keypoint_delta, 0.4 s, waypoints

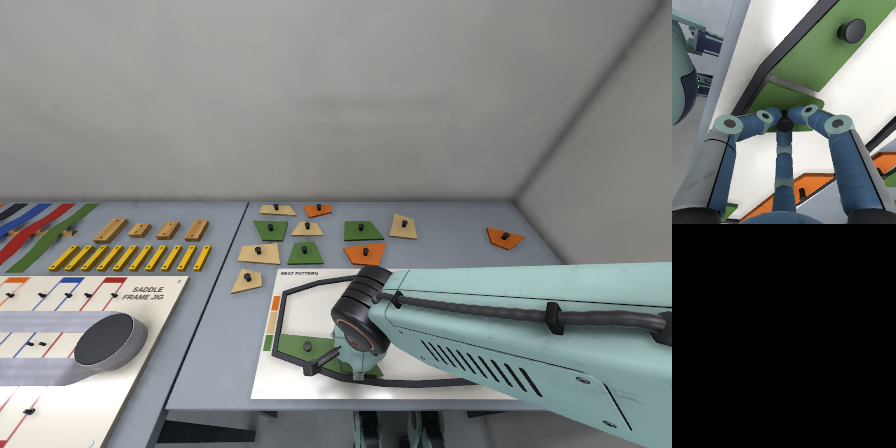R 39 509 133, -1 100 8, 0 -8 100, 9, tips 0 -12 146, 11 6 146, -11 7 146. Base. Head 0 46. Camera 562, 0 72 69, 100 0 0

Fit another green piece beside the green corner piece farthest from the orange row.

R500506504500499501500501483t500509495i488494494m512492493 B500500500
